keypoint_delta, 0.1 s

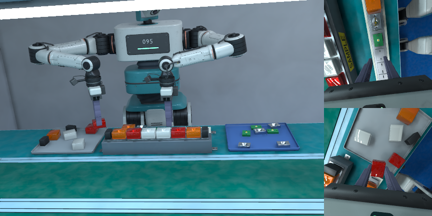R -324 578 1534, 0 100 -1, -26 1 96, 45. L -8 596 1515, 0 100 -1, 10 1 99, 41. Base. Camera 659, -2 33 94, 100 7 0

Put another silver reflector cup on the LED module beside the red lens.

R550492508493501511507499494 L549498483502500501502500501 B500500500
